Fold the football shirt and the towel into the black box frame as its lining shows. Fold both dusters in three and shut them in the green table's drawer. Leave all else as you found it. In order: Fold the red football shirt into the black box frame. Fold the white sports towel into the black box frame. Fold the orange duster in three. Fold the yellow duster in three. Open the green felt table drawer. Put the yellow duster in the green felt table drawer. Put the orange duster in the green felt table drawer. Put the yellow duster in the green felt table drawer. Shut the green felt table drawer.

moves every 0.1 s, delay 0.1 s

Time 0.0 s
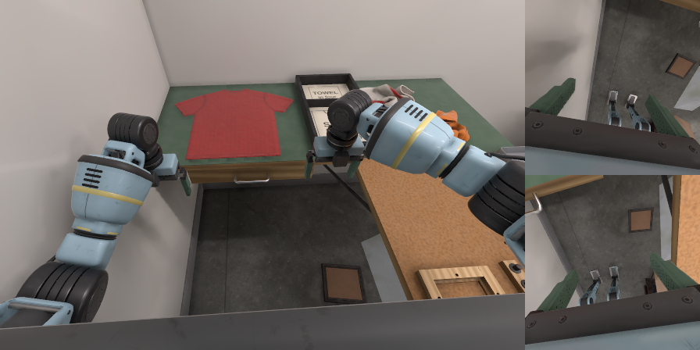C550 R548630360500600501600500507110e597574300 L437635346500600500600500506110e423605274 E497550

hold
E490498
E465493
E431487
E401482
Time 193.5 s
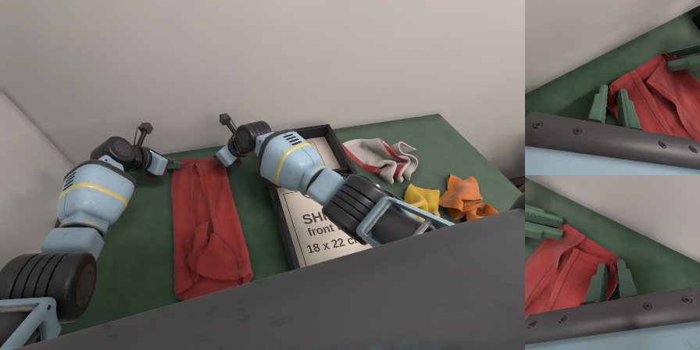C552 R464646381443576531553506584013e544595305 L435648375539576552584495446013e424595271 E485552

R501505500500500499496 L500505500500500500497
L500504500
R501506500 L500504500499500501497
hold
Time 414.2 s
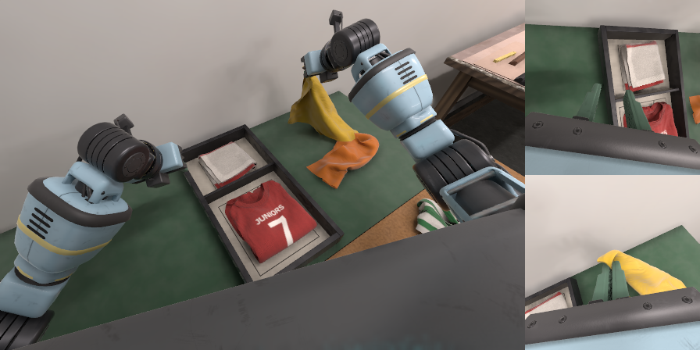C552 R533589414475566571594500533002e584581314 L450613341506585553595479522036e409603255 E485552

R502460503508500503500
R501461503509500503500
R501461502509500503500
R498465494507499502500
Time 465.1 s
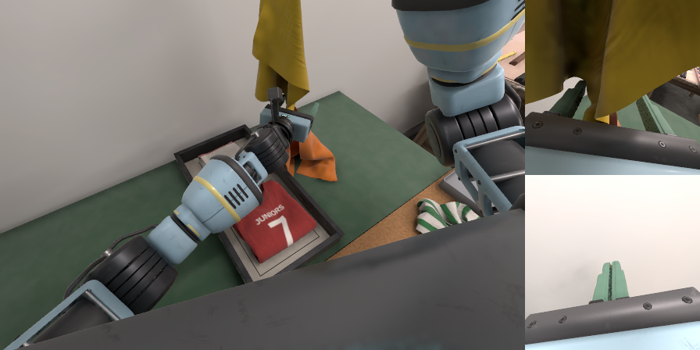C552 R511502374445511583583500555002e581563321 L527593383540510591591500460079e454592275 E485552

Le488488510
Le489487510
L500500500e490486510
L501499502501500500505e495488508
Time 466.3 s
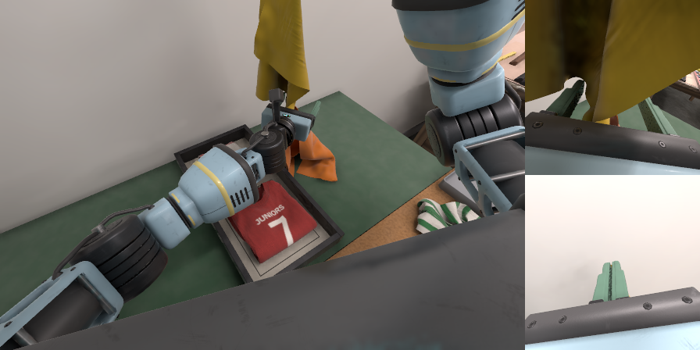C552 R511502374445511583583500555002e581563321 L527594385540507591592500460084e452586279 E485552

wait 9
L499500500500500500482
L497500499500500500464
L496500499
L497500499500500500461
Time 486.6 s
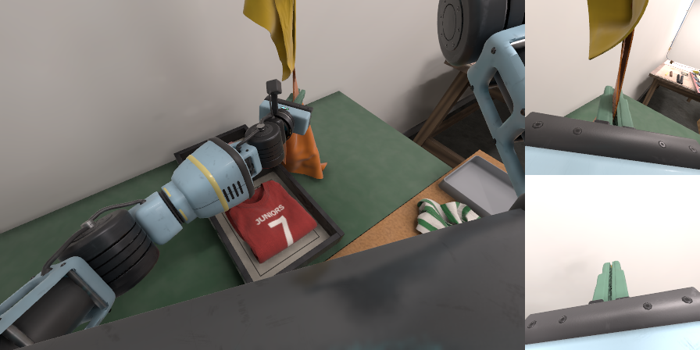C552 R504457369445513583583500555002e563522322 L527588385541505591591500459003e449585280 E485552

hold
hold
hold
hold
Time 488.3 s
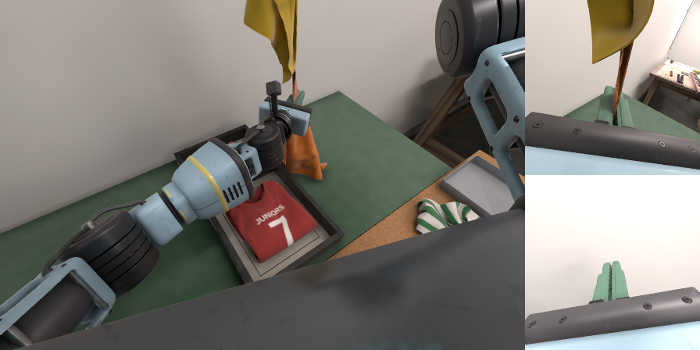C552 R506463370445511583583500555002e567529324 L526589384541506591591500459003e449585280 E485552

R509525505
R509526505
R510526505
R510526505 L500500500
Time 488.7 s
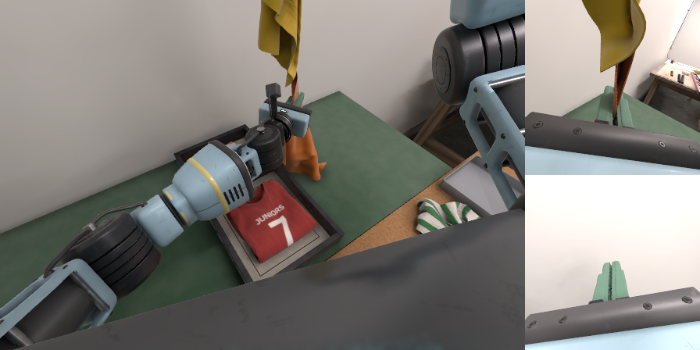C552 R511473371445510583583500555002e572539325 L526590384541506591591500459003e449586280 E485552

R510526505
R508524504
R505515502
hold
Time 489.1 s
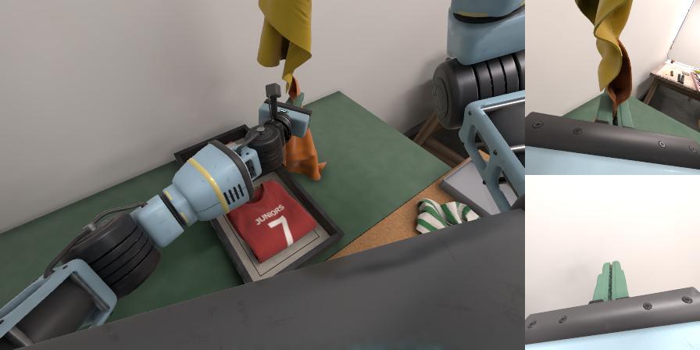C552 R514483373445510583583500555002e577547324 L526590384541506591591500459003e449586280 E485552

R500501500
hold
hold
hold
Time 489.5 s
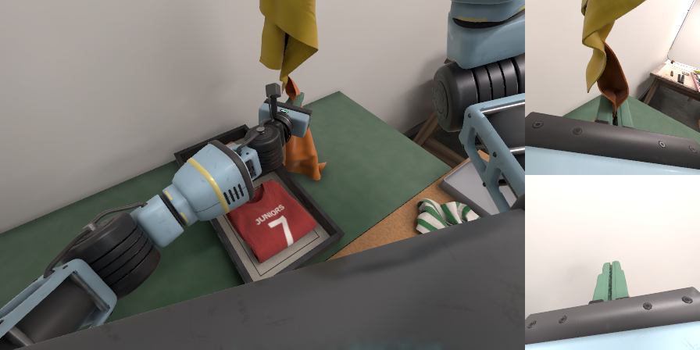C552 R514483373445511583583500555002e577548324 L526590384541506591591500459003e449586280 E485552

hold
hold
hold
R501502500 L500500500500500500524
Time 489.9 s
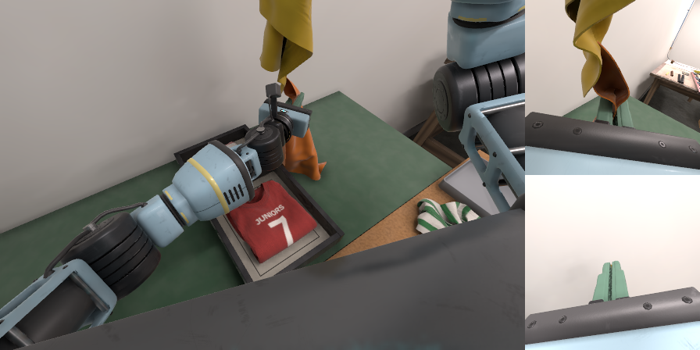C552 R514483373445511583583500555002e577548324 L526590384541506591591500459003e449586280 E485552

R501504501 L500500500500500500540
R502505501 L500500500500500500540
R502504501 L500500500500500500540
R502505501 L500500500500500500540
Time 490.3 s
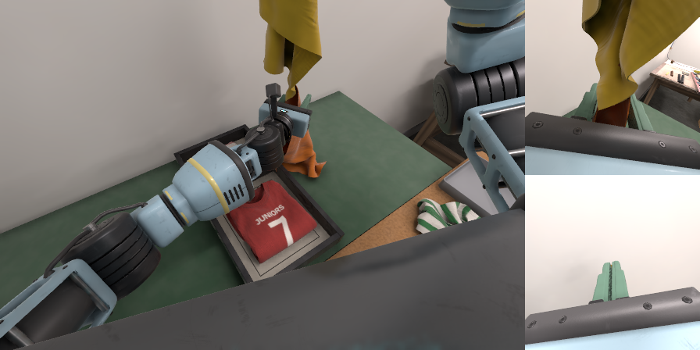C552 R515485373445511583583500555002e578549324 L526590384541506591591500459054e449586280 E485552

R503506501 L499498498
R504506501 L495490490499500500500
R505505500 L491482480498500501500
R506505500 L489479474498500501500
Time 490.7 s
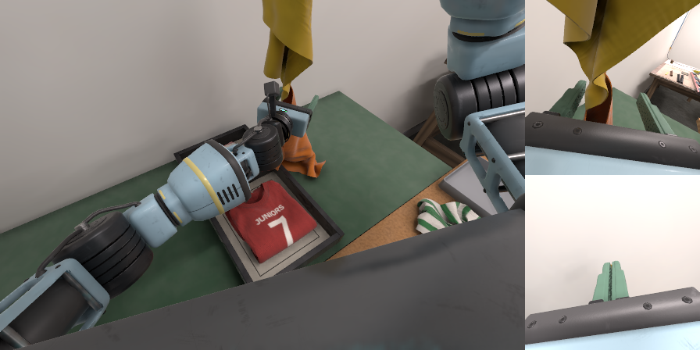C552 R517487374445511583583500555002e579552323 L524586380541507591591500459080e442585280 E485552

R506506500 L489479473498500501500
R507506501 L490478474498499501500e474492502
R507505501 L491480476498499501500
L494488486
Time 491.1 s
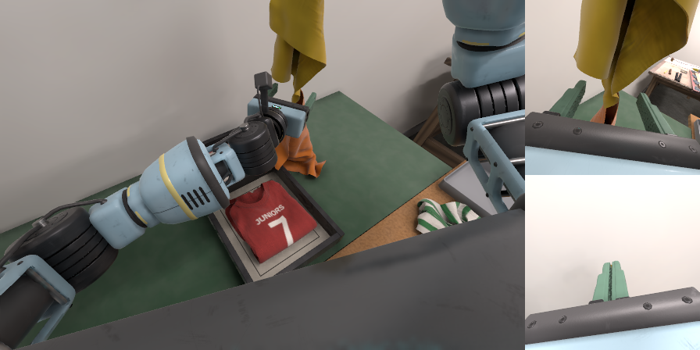C552 R520490374445511583583500555002e582554323 L520577368540510591592500460080e431583280 E485552

L498496496
L500499500
hold
R500500500
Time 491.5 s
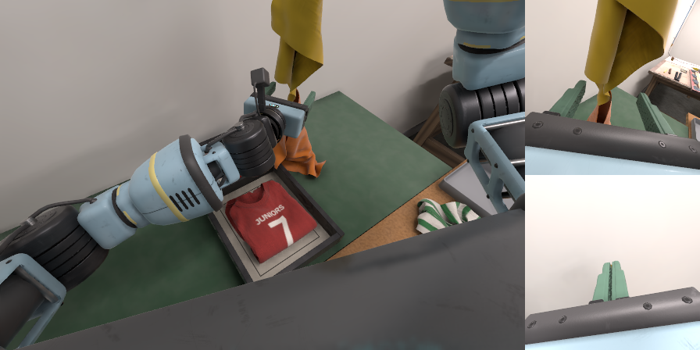C552 R520490374445511583583500555002e582554323 L519576367540511591592500460080e430582280 E485552

hold
hold
hold
hold
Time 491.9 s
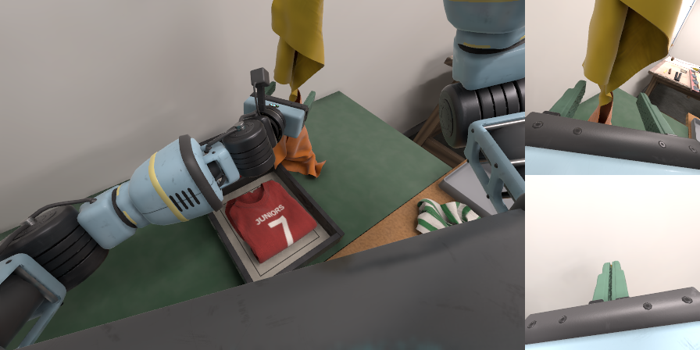C552 R520490374445511583583500555002e582554323 L519576367540511591592500460080e430583280 E485552

hold
hold
hold
hold
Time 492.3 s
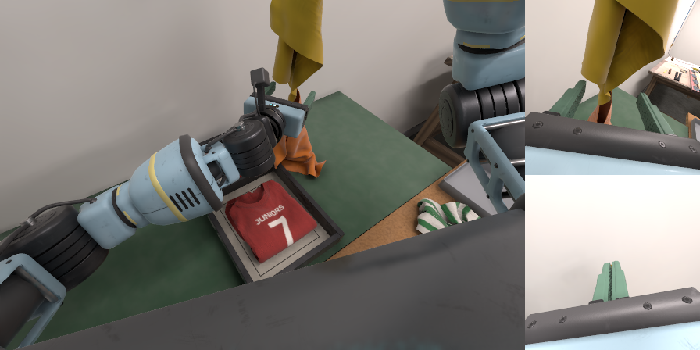C552 R520490374445511583583500555002e582554323 L519576367540511591592500460080e430583280 E485552

hold
hold
hold
hold
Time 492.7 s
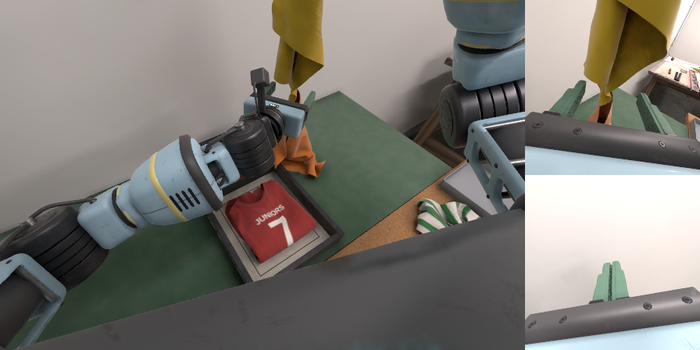C552 R520490374445511583583500555002e582554323 L519576367540511591592500460080e430583280 E485552

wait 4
L500500507499505500503
L500501513499509500504
L499500516500510500500
L500501516500510500500
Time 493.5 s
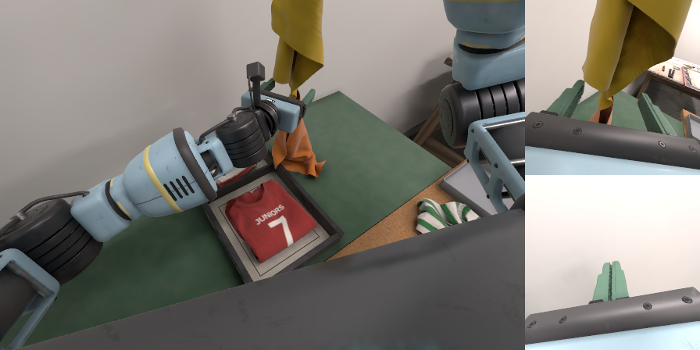C552 R520490374445511583583500555002e582554323 L519576372549511586587500451084e428579282 E485552

L505500516
L510501516500502500500
L514501516
L513500516
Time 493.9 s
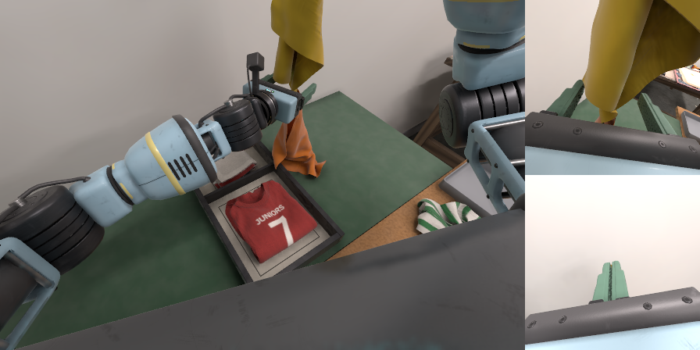C552 R520490374445511583583500555002e582554323 L523576379554511584584500446084e433575285 E485552

L508500510
hold
hold
L499500500500500500484
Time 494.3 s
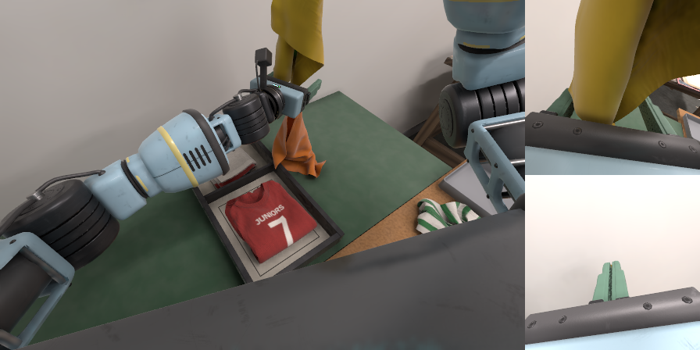C552 R520490374445511583583500555002e582554323 L525576382554511584584500446084e436574285 E485552

hold
L500500500
hold
hold
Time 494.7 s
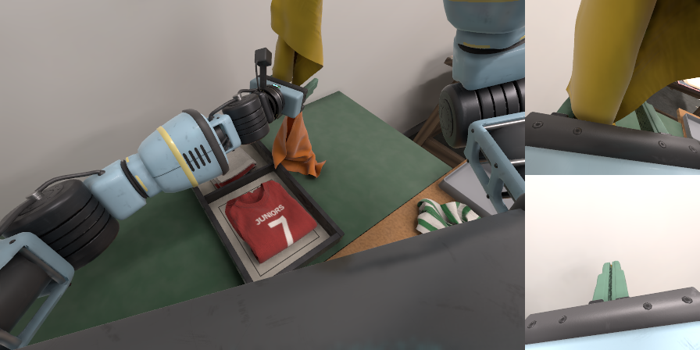C552 R520490374445511583583500555002e582554323 L525576382554511584584500446068e436574285 E485552

L500500500500500500483
hold
L500500500
hold
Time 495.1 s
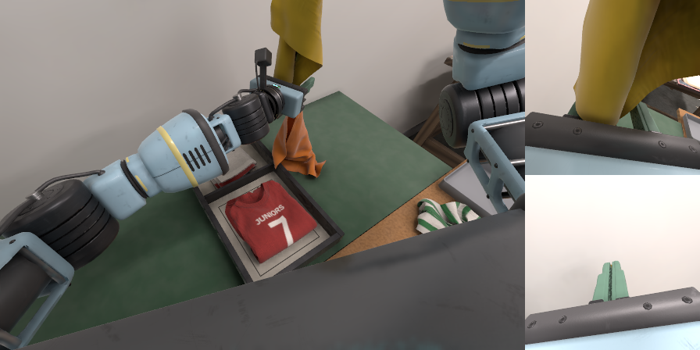C552 R520490374445511583583500555002e582554323 L525576382554511584584500446051e436574285 E485552

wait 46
L500500500500500500490
L500500500500500500490
L500500500500500500490
L500500500500500500492
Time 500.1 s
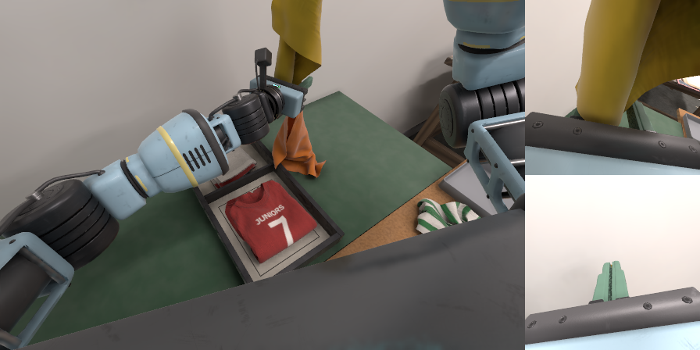C552 R520490374445511583583500555002e582554323 L525576382554511584584500446037e436574285 E485552

hold
hold
L500500500500500500490
L500500500500500500490
